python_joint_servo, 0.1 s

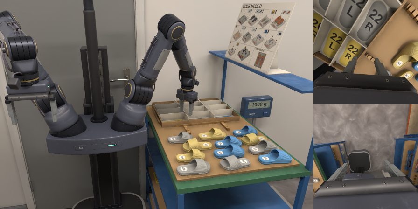R joints -11 12 9 94 -21 82 25, 411 -170 307, 0 0 -100, 0 -100 0, 110. L joints 17 14 -101 128 34 42 -17, -24 468 103, -1 -1 -100, 84 54 -1, 54. Torso joints 527. Base. Camera 1205 80 642, -92 17 -36, 18 98 0
right.servo_j([-0.200, 0.215, 0.162, 1.637, -0.365, 1.431, 0.438])
right.gripper.move(0.110)
left.servo_j([0.302, 0.246, -1.769, 2.225, 0.600, 0.733, -0.300])
left.gripper.move(0.054)
torso.move(0.527)
base.move(0.000, 0.000, 0.000)

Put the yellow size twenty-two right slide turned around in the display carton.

left.servo_j([0.016, 0.272, -1.923, 2.275, 0.583, 0.704, -0.583])
